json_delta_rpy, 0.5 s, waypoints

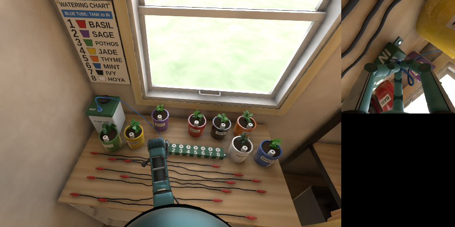R 567 120 48, 74 13 -66, 64 19 75, 4, tips 0 -4 143, 11 7 151, -11 6 151. Base. Head 6 48. Camera 107 9 838, 66 7 -75, 11 -99 0

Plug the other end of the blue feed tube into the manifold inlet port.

{"arm": {"position": {"x": -14.4, "y": -1.8, "z": 8.9}, "rotation": {"roll": -0.1, "pitch": 0.3, "yaw": 0.0}, "grip": 0.09, "thumb": {"thumb_x": 0.0, "thumb_y": -5.4, "thumb_z": 3.0}, "index": {"index_x": 4.5, "index_y": 2.9, "index_z": 0.3}, "middle": {"middle_x": -5.3, "middle_y": 2.8, "middle_z": 0.1}}}
